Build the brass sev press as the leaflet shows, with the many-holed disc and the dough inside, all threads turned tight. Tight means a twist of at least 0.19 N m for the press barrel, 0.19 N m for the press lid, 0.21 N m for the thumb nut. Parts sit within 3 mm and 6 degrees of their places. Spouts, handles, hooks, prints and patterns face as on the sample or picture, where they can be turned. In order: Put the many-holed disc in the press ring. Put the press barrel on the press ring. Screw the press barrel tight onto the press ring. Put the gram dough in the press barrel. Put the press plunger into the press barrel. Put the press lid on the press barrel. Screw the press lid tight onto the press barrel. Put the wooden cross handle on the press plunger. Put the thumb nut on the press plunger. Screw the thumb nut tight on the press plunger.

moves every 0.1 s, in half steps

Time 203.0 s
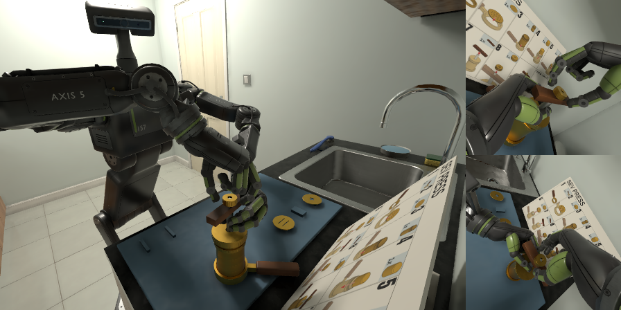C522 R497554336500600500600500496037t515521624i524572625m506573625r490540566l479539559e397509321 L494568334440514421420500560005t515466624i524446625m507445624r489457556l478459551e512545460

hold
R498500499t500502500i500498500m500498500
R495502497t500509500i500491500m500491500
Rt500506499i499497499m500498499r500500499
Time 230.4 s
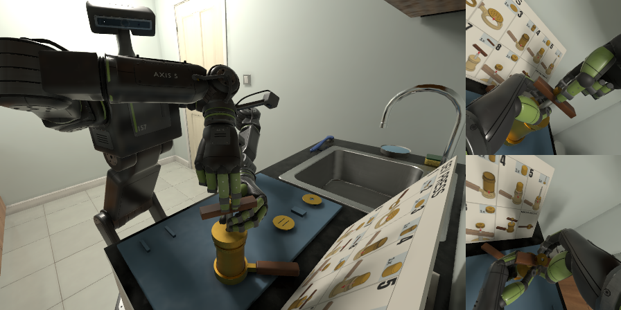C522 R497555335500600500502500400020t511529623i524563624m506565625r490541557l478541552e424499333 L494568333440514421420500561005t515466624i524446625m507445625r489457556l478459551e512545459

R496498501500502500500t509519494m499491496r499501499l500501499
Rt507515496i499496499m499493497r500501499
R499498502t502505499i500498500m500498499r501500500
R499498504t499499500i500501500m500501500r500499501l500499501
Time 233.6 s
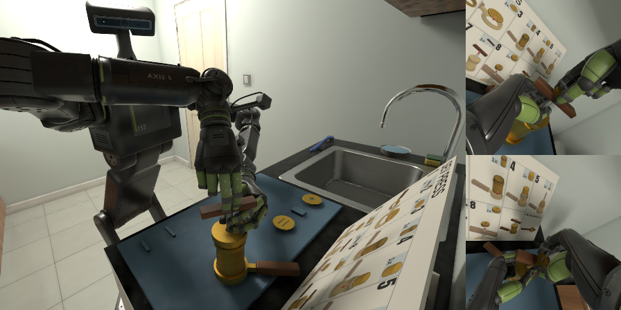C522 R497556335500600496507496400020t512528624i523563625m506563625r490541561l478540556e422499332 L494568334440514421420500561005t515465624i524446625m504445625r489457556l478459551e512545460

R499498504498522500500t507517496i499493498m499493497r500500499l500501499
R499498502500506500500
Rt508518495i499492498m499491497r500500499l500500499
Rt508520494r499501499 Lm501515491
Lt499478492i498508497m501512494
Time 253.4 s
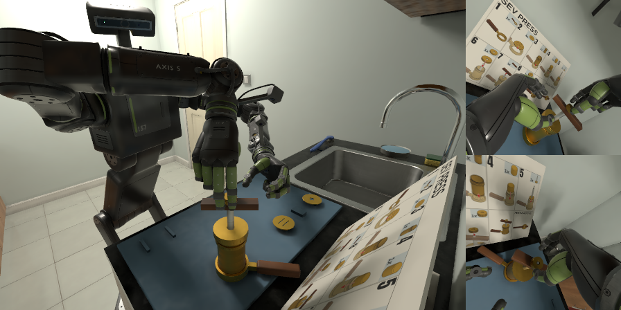C522 R496552335500600500493500400041t515519624i524575625m506575625r490540566l479539560e425497335 L510560353440514421420500560044t515482625i524424625m506424625r490460566l479461559e519543480

hold
R499500504t500506500i500494500m500494500
R498510509t500512500i500488500m500488500
R498518511i500488500m500488500
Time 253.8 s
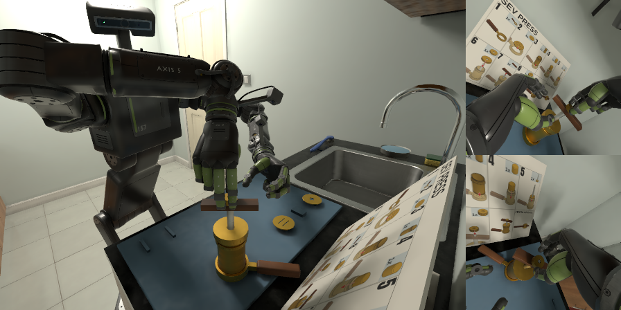C522 R496554336500600500493500400028t515524625i524567626m506567625r490540566l479539560e425497335 L510560353440514421420500560044t515482625i524424625m506424625r490460566l479461559e519543481

R498514509t500501500i499500500m500501500
Rt501507498i499501499m500502499r500500498l500501498
Rt502516494i498496497m500497496r500500497l501500497
R498498500t503529490i498484496m500485495l501500497
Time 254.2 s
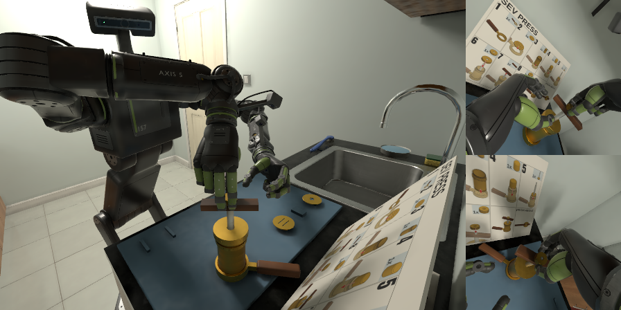C522 R496555337500600500493500400021t515530623i523567625m506565623r490540564l479539558e425498335 L511560353440514421420500560044t515482625i524424625m506424625r490460566l479461559e519543481

Rt503526491r500500497l501500497
Rt503524492i499485496m499490497r500500497
Rm499491497l500500498
Rr500500497l500500498
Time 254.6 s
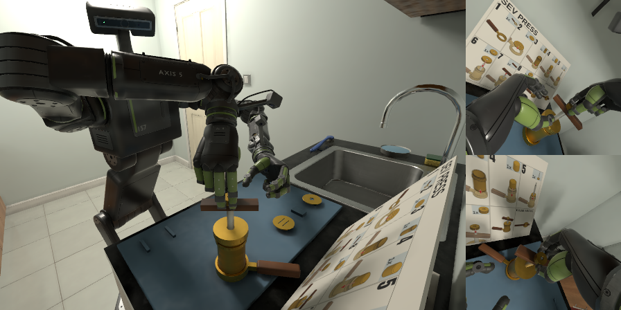C522 R496555336500600500493500400018t514530624i524565625m506562623r490540561l479539555e425498335 L510560353440514421420500560044t515482625i524424625m506424625r490460566l479461559e519543481

Rm500493497l500500498
hold
Rr500501498l500501498
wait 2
Rr500501498l500501499
R498498500
hold
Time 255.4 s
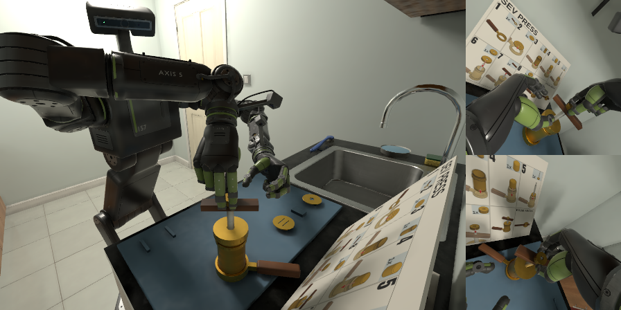C522 R496555336500600500493500400018t514530624i524565625m506562623r490541557l478541551e425498335 L510560353440514421420500560044t515482625i524424625m506424625r490460566l479461559e519543480

Rt504525490i497486495r499502499l500501499
hold
hold
hold
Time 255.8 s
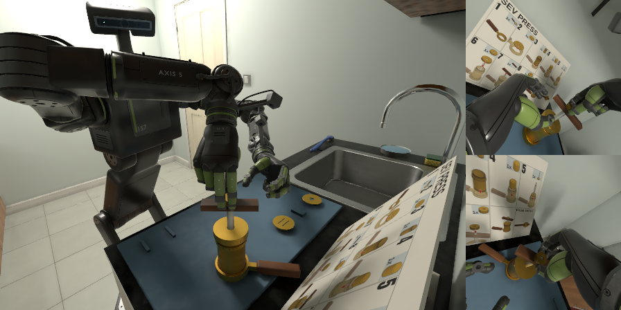C522 R496555336500600500493500400018t515531623i523566625m506562624r490543556l478542551e425498335 L510560353440514421420500560044t515482625i524424625m506424625r490460566l479461559e519543480

R500492500
R500486500500504500500
R498486500500516500500
R497488503500524500500e518490516
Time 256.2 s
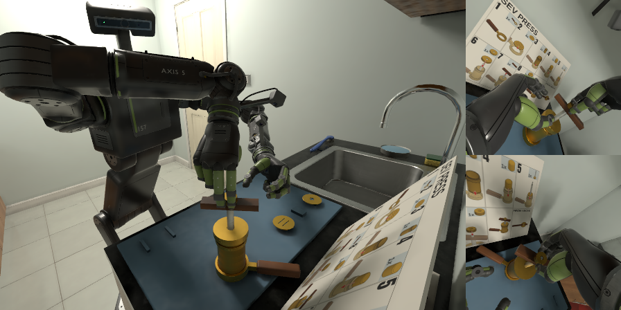C522 R496554336499600500485500401018t515531623i523566625m506562624r490543556l478542551e426498336 L511560352440514421420500560044t515482625i524424625m506424625r490460566l479461559e519543480

R497492505500518500500t504523491i499484494e516488515
R499492502500508498500
hold
hold
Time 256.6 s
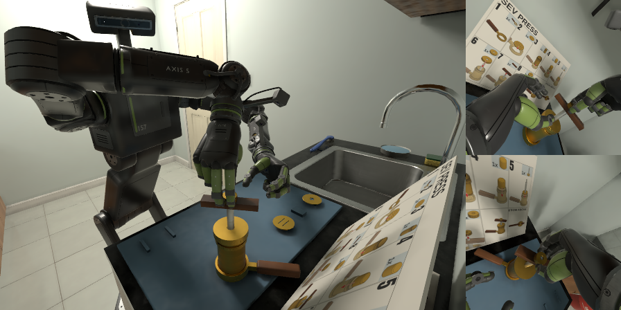C522 R496554336500600500480500402018t515531623i524565625m506562624r490543556l478542551e428496337 L511560353440514421420500560044t515482625i524424625m506424625r490460566l479461559e519543481

hold
R499496502
hold
R499496504496500501500
R499496506490498502500
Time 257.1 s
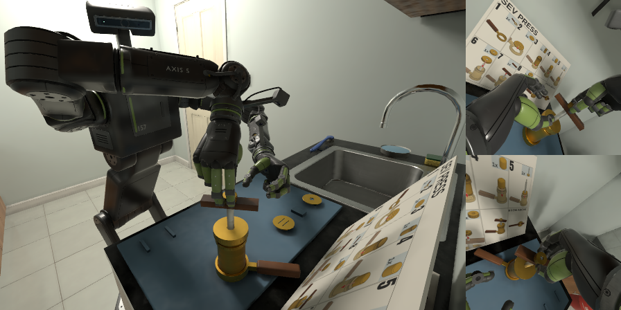C522 R496554336500600499480499402018t515531623i524565625m506562624r490543556l478542551e428496338 L511560352440514421420500560044t515482625i524424625m506424625r490460566l479461559e519543481

R500496508486498503500e514488517
Re512488516
R497498505
R497502503e503494505
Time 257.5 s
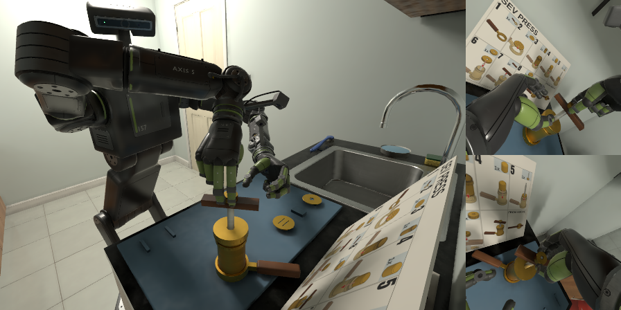C522 R497554337498600493481493402018t515531623i524566625m506562624r490543556l478542551e430494340 L511560353440514421420500560044t515482625i524424625m506424625r490460566l479461559e519543481

R496504501
hold
R499498502
Rt505524491
hold
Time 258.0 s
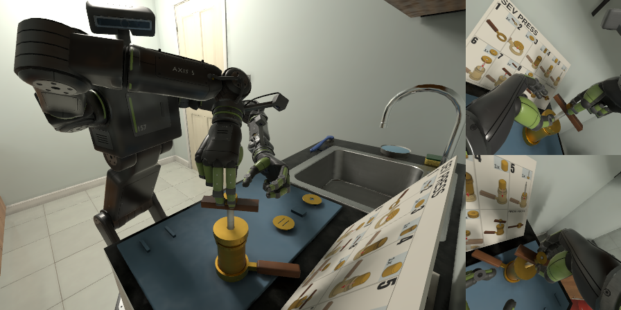C522 R496555337498600493481493402018t515531623i524566625m506562624r490543556l478542551e430493340 L511560353440514421420500560044t515482625i524424625m506424625r490460566l479461559e519543481

hold
Rt503513496i498491497m500496498
Rt500501500i500499500m500499500
Rt500498500i500502500m500502500
Rt500496500i500504500m500504500
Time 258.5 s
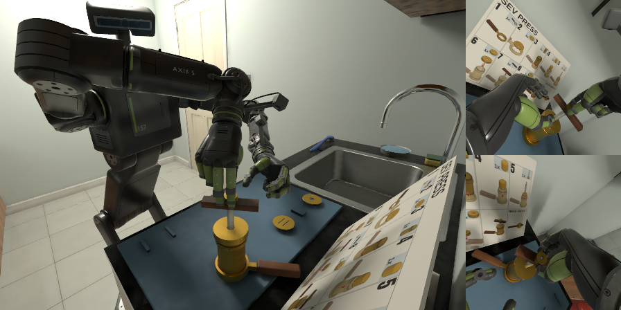C522 R496555337498600493481493402021t515529624i524567625m506563624r490543556l478542551e430493340 L510560353440514421420500560044t515482625i524424625m506424625r490460566l479461559e519543481

Rt500491500i500509500m500510501r500499502l500499501
Rt500489500i500509500m500513501r500498504l500498504
Rt500492501i500505500m500510501r500499503l501497504
Rm500504501r500499506l501499505
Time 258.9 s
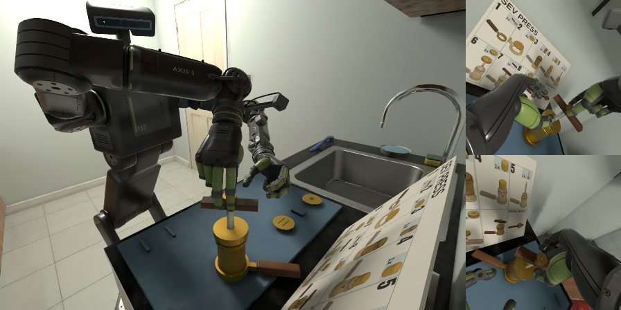C522 R497555337498600493481493402042t515519624i524576625m506575625r490541559l478540554e430493340 L511560352440514421420500560044t515482625i524424625m506424625r490460566l479461559e519543481

Ri499499500
Rr500500504l501500502
Rr500500502l500500502
Rr500500502
Rl500500502
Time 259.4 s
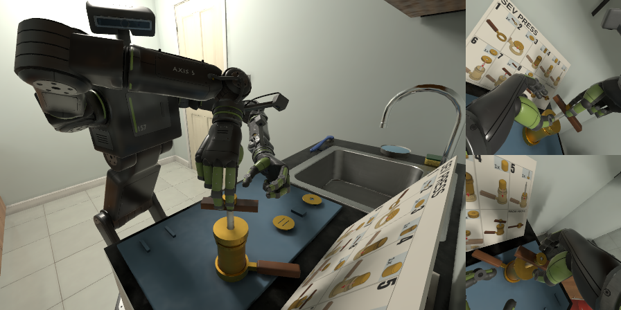C522 R496555337498600493481493402042t515518624i523575625m506575625r490541565l478539558e430493340 L510560353440514421420500560044t515482625i524424625m506424625r490460566l479461559e519543480

Rr500500502
R498494500502500500500r500499501
R497490497510500498500l501500501
R497488495514500497500
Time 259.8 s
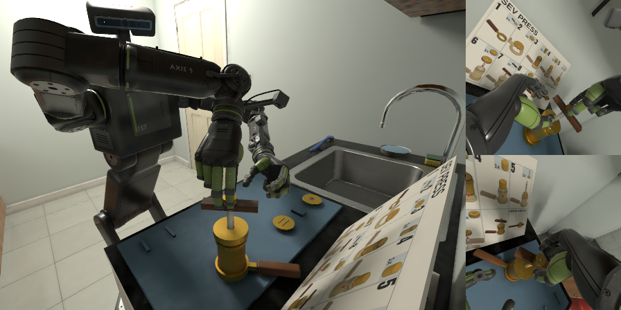C522 R496554337499600498480498402042t515518624i523575625m506575625r490540566l479539559e429493340 L511560353440514421420500560044t515482625i524424625m506424625r490460566l479461559e519543481

R495488497
R498490500
hold
hold
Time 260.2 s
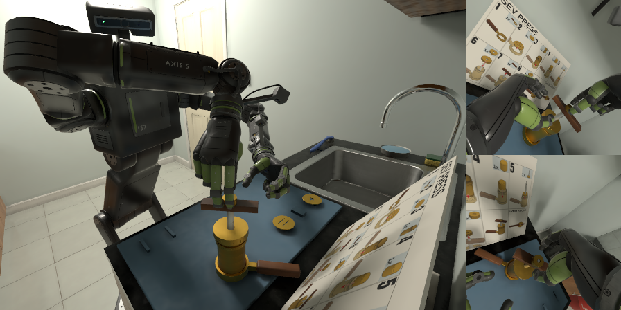C522 R496553336500600500481500402042t515518624i523575625m506575625r490540566l479539560e428493339 L510560352440514421420500560044t515482625i524424625m506424625r490460566l479461559e519543481

hold
hold
R496510501t500511500i500490500m500489500
R496522501t500512500i500489500m500488500
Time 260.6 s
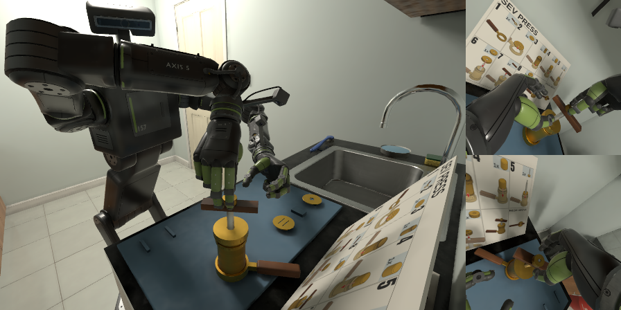C522 R496554336499600500481500402033t515522625i524571625m506570626r490540566l479539560e428493339 L510560353440514421420500560044t515482625i524424625m506424625r490460566l479461559e519543481

R498518500t500512500i500488500m500488500
R498504500t500503499i500499500m500499499
Rt502511497i499497499m500498498r500501498l500500498
Rt503522493i499492497m499493496r500500497
Rt503526490i498489496m499490495l501500497
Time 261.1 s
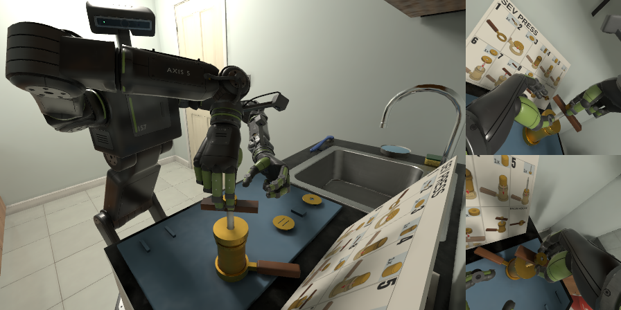C522 R496556337500600500481500402021t515529624i523565625m506564624r490540564l479539558e428495338 L511560353440514421420500560044t515482625i524424625m506424625r490460566l479461559e519543481

Rt503524491i499488496r500500497
Rt503526490i498485495m500489496r500500497l501501498
Rt503525491l500500498
Rm500490497r500500497l500500498
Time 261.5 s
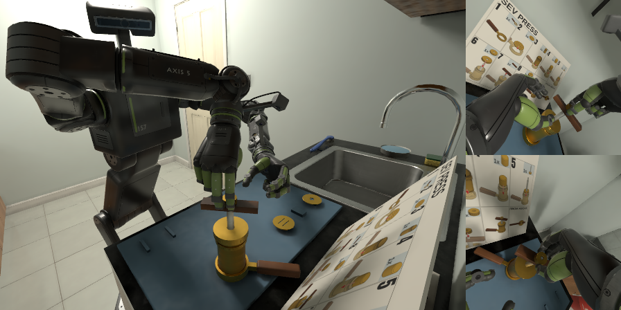C522 R496556337499600500481500402018t514530624i524565625m506562623r490540562l479540556e428495338 L511560353440514421420500560044t515482625i524424625m506424625r490460566l479461559e519543480

Rl500500498
R498500500501498498500
Rr500501497l500501498
hold
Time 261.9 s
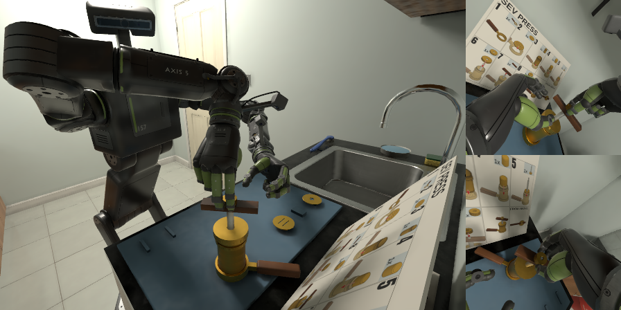C522 R496556336500600500481500402018t514530624i524565625m506561623r490540558l478540553e428495338 L510560353440514421420500560044t515482625i524424625m506424625r490460566l479461559e519543480

R498498500
R499488502t504526490m500491497r500501499l500501498
R499478502
R499478502
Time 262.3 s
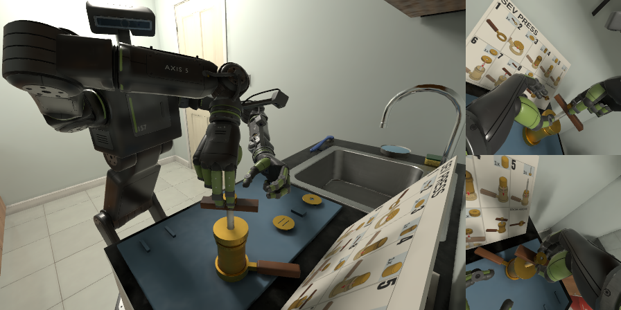C522 R496554336500600500481500402018t515530624i524565625m506562624r490541557l478541551e428494338 L511560352440514421420500560044t515482625i524424625m506424625r490460566l479461559e519543480

Rr499501499
hold
hold
hold
R500496500508500498500
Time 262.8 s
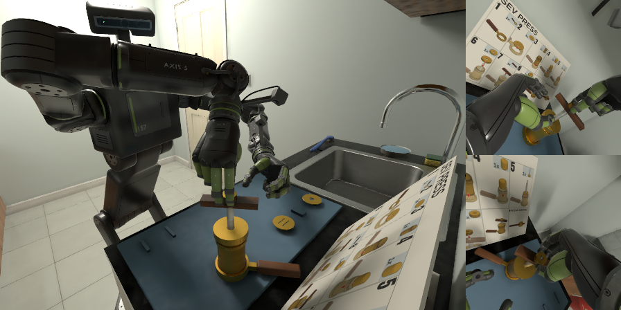C522 R496553336500600500481500402018t515530624i524565625m506562624r490542556l478542551e427494338 L510560352440514421420500560044t515482625i524424625m506424625r490460566l479461559e519543481

R498498499516500496500
hold
hold
R499502502502500500500
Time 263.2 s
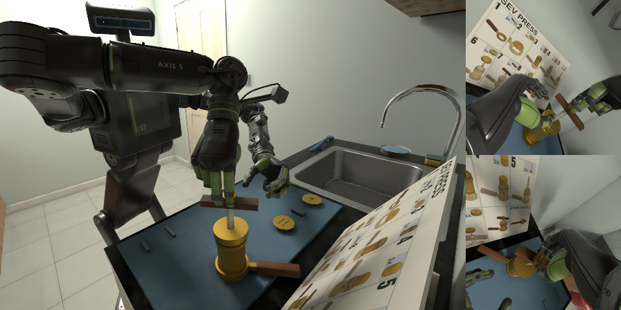C522 R496554336501600507482507402018t515530624i524565625m506562624r490542556l478542551e426495336 L510560352440514421420500560044t515482625i524424625m506424625r490460566l479461559e519543481

R499504502
R499504502
R499500502
hold
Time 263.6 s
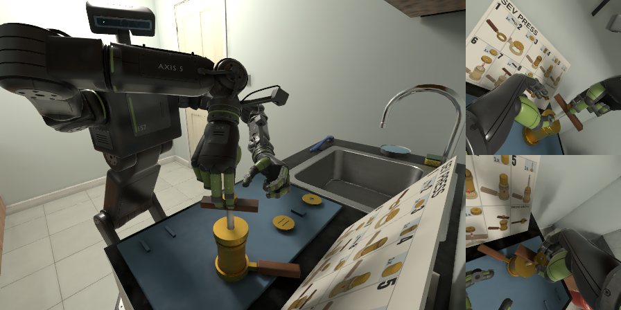C522 R496554336501600507481507402018t515530624i524565625m506562624r490542556l478542551e426495336 L510560352440514421420500560044t515482625i524424625m506424625r490460566l479461559e519543481

hold
Rt502513496i499492498m500495498
Rt500501500i500500501m500499500
Rt500498500i500502500m500502500
Rt500496500i500504500m500505501
Rt500490500i500511500m500512501r500499502l500499501
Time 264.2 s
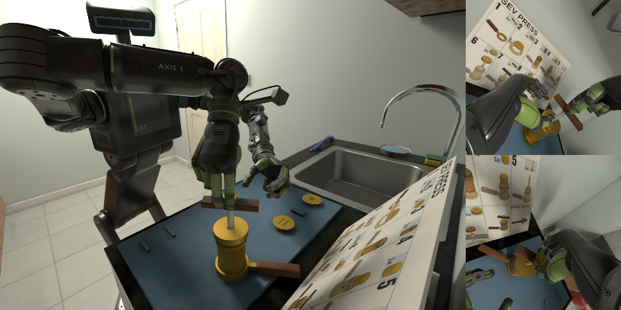C522 R496555336501600508481508402026t515526624i524568625m506565624r490542556l478542551e426495336 L511560353440514421420500560044t515482625i524424625m506424625r490460566l479461559e519543481

Rt500489500i500509500m500513501r501497503l501498505
Ri500505500m500509501r500499506l500499504
Rt500497500r500499504l501498504
Rt500501500r500500503l501499505
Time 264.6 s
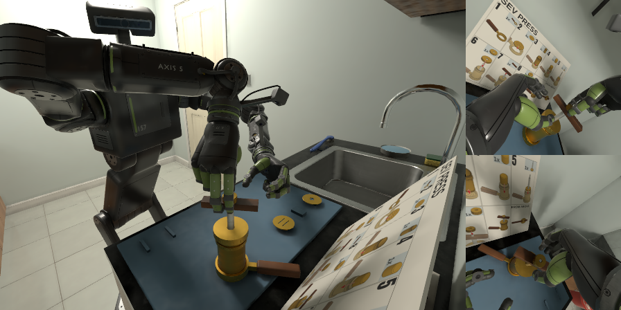C522 R496555336501600508481508402044t514516624i524575626m507575625r490540561l478539555e426495336 L510560352440514421420500560044t515482625i524424625m506424625r490460566l479461559e519543481

Rr500500502l501499504
Rr500500502
Rr500500502
Rr500500502l500500501
Rr500500502
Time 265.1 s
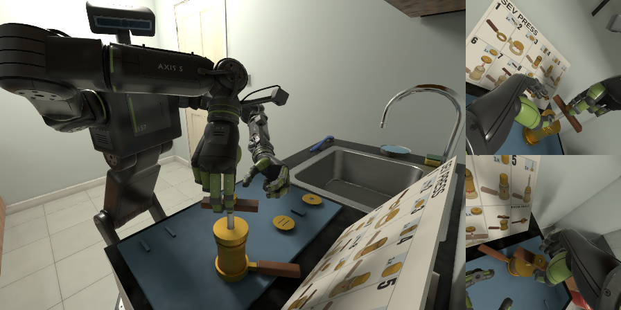C522 R496555336501600508481508402042t515518624i524575626m507576625r490540564l479539559e426495336 L510560352440514421420500560044t515482625i524424625m506424625r490460566l479461559e519543481

R499494504494500501500e508494508
R499490506486500503500e512486516
R499486506486500503500
R499486506
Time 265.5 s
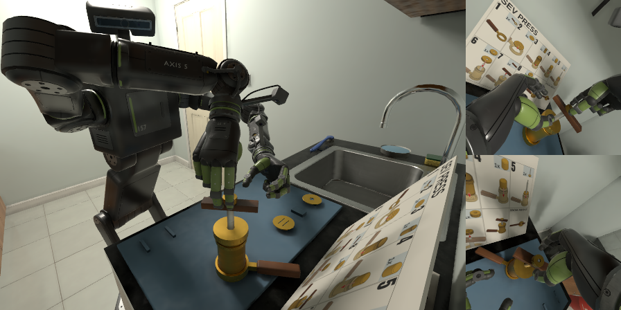C522 R496553337500600500481500402042t515518624i524575626m507576625r490540565l479539560e427493338 L511560353440514421420500560044t515482625i524424625m506424625r490460566l479461559e519543481

R499490502
hold
hold
hold
hold
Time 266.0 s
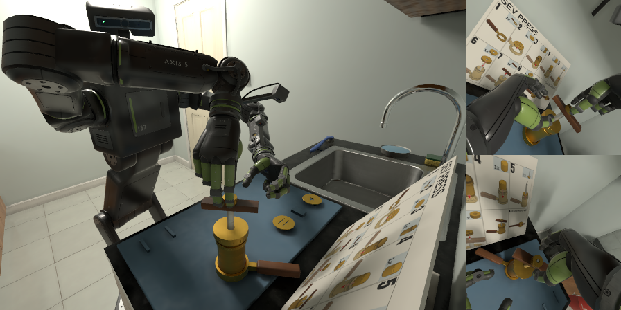C522 R496552337500600500481500402042t515518624i524575626m507576625r490540565l479539560e428492339 L511560352440514421420500560044t515482625i524424625m506424625r490460566l479461559e519543481

R496514501t500512500i500487500m500488500
R496526501
R498520500t500512500i500488500m500488500
Rt500499500
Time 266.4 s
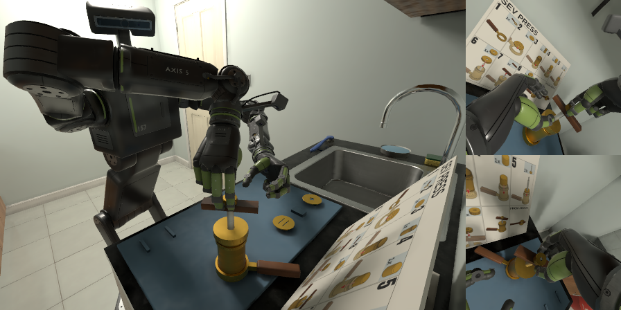C522 R496556337500600501481500402022t514527625i524565626m507564626r490540565l479539560e428494338 L511560353440514421420500560044t515482625i524424625m506424625r490460566l479461559e519543481

Rt502508498i499494498m500497498l500500499
Rt503520493i498489496m499493496r500500497l501500497
Rt504530489i497487495m499490494
R498498500t504527490i497486495r500500497l501501497
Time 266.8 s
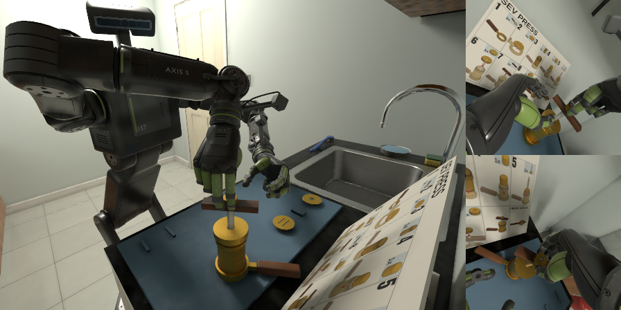C522 R496556337500600501481500402019t514529624i524564626m506561624r490540563l479539557e428494338 L511560353440514421420500560044t515482625i524424625m506424625r490460566l479461559e519543480

Rt504527490i497484494m500490496r500500497l501501497
Ri498483494m500491497
Rr500500497l500500498
Rr500501497l500500498
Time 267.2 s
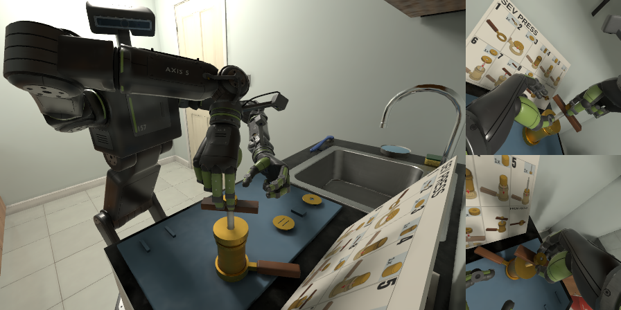C522 R496556336500600500481500402018t514529624i524564626m506560623r490540561l479540555e428494338 L510560353440514421420500560044t515482625i524424625m506424625r490460566l479461559e519543480

hold
R499500502500500498500
Rt504525491m499492498r500501498l500501498
hold
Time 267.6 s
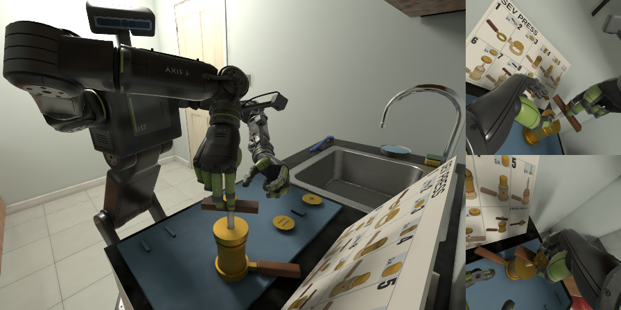C522 R496556336500600500481500402018t514529624i524563626m506560624r490541558l479540553e428494338 L510560353440514421420500560044t515482625i524424625m506424625r490460566l479461559e519543480

R498498500
R498488500t504524492i497485495m500494498r499501499l500501499
R498480500t504523492
R499480502t504522493r499502499
